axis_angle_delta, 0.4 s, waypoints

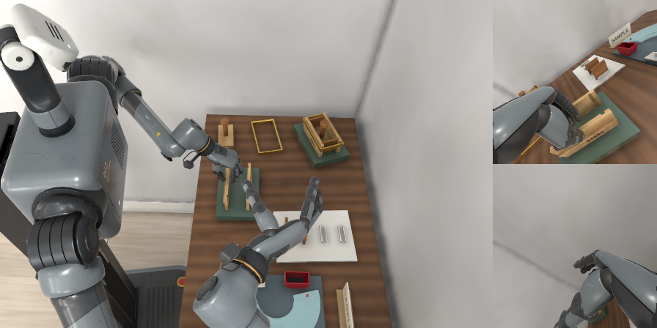R 466 -193 1443, 5 100 3, 99 -5 -10, 96, tips 17 -13 122, 29 106 124, 6 107 125, -18 107 121. L 386 171 966, 3 -6 -100, -99 13 -3, 14, tips 16 -29 124, 25 -60 126, 6 -60 125, -13 -42 57. Camera 364 -571 2024, 7 60 -80, 99 -11 0

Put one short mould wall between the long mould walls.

right position: 0.0 0.0 -0.1
left position: 5.7 -5.8 2.3; rotation: 0.73 0.67 -0.12 0.1; gripper: 3.3; thumb: 0.1 0.8 0.0; index: 0.1 -1.1 -0.1; middle: 0.0 -1.1 0.0; ring: 0.0 0.2 0.8
